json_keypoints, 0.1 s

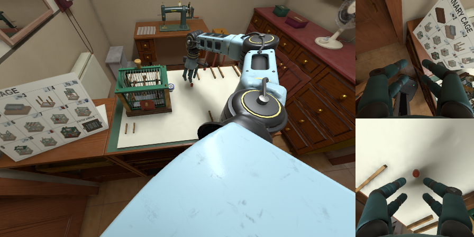R 437 -583 70, 2 0 -100, -19 98 0, 32, tips 19 -24 131, 19 24 131, -19 25 131, -19 -24 131. L 522 258 351, 37 0 -93, 44 -88 18, 27, tips 19 21 131, 19 -22 131, -19 -21 131, -19 21 131. Base. Head -50 57. Camera 98 -55 562, 34 -41 -84, -77 -64 0
{"right": {"points": [434.2, -583.2, 189.9, 441.5, -608.5, 69.9, 431.6, -557.1, 69.9], "thumb": [19.0, -24.4, 131.5], "index": [18.6, 24.2, 131.0], "middle": [-18.6, 24.5, 131.2], "ring": [-18.6, -24.4, 131.2]}, "left": {"points": [477.7, 258.4, 462.9, 532.2, 237.5, 355.4, 511.3, 278.9, 347.1], "thumb": [18.7, 21.3, 131.1], "index": [18.6, -21.9, 131.3], "middle": [-18.6, -21.0, 131.3], "ring": [-18.6, 21.4, 131.1]}, "base": [0.0, 0.0, 0.000], "head": [-0.876, 1.000]}

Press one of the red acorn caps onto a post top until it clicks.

{"right": {"points": [433.5, -583.5, 186.4, 441.2, -609.1, 66.5, 431.0, -557.3, 66.4], "thumb": [19.0, -24.6, 131.5], "index": [18.6, 24.3, 131.1], "middle": [-18.6, 24.7, 131.5], "ring": [-18.6, -24.7, 131.6]}, "left": {"points": [477.4, 258.5, 463.0, 531.9, 237.6, 355.6, 511.1, 278.9, 347.2], "index": [18.6, -22.5, 131.4], "middle": [-18.6, -21.2, 131.3], "ring": [-18.6, 21.1, 131.1]}, "base": [0.0, 0.0, 0.001], "head": [-0.875, 1.000]}
